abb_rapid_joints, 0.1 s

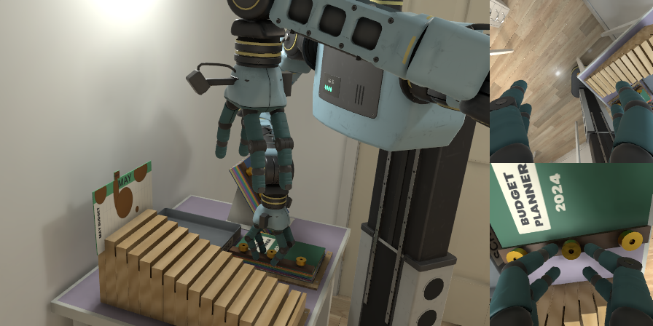R joints 8 50 -77 126 18 -79 -48, 180 -143 60, 1 0 -100, -59 81 -1, 33, tips 19 -24 131, 19 25 131, -19 24 131, -19 -24 131. L joints 98 58 -80 115 -79 103 -31, 415 218 443, 0 0 -100, 0 -100 0, 112, tips 19 66 131, 19 -66 131, -19 -66 131, -19 66 131. Torso joints 852. Base. Camera 681 778 663, -39 -86 -33, -92 40 6
T_ROB_R: MoveAbsJ [8.3,49.7,-77.1,126.2,17.8,-79.1,-48.3], vmax, fine, tool0;
T_ROB_R: g_MoveTo 32.8;
T_ROB_R: Set_thumb [18.8,-24.5,131.1];
T_ROB_R: Set_index [18.6,24.5,131.3];
T_ROB_R: Set_middle [-18.6,23.9,131.0];
T_ROB_R: Set_ring [-18.6,-24.0,131.2];
T_ROB_L: MoveAbsJ [98.0,58.2,-79.9,115.1,-78.8,103.5,-31.4], vmax, fine, tool0;
T_ROB_L: g_MoveTo 111.7;
T_ROB_L: Set_thumb [18.6,66.1,131.0];
T_ROB_L: Set_index [18.6,-66.1,131.0];
T_ROB_L: Set_middle [-18.6,-66.1,131.0];
T_ROB_L: Set_ring [-18.6,66.1,131.0];
Set_torso [852.0];
Set_base [0.0,0.0,0.0];

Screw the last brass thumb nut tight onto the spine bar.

T_ROB_R: MoveAbsJ [15.9,49.3,-86.3,126.3,18.7,-78.6,-77.5], vmax, fine, tool0;
T_ROB_R: g_MoveTo 32.5;
T_ROB_R: Set_thumb [18.8,-24.3,131.0];
T_ROB_R: Set_index [18.6,25.0,131.2];
T_ROB_R: Set_middle [-18.6,24.2,131.0];
T_ROB_R: Set_ring [-18.6,-24.3,131.2];
Set_base [0.2,-0.1,0.0];
